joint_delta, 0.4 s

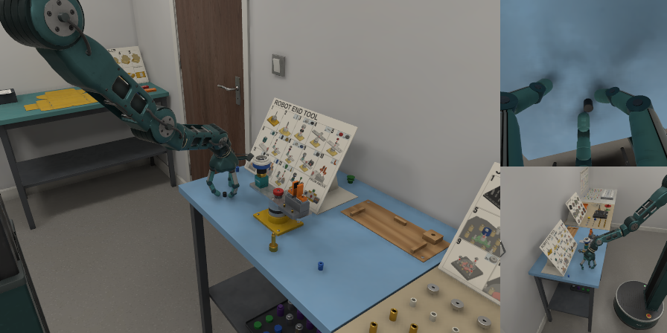R joints -23 34 38 19 -34 152, 553 227 867, 0 0 -100, -77 -64 0, 56, tips 0 -56 152, 22 13 152, -22 13 153. Torso joints 844. Base. Camera -24 -792 1529, 50 75 -44, 83 -56 -2

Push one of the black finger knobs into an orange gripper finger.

R500499502500499500487t500500499i491494501m511494499 B500500500
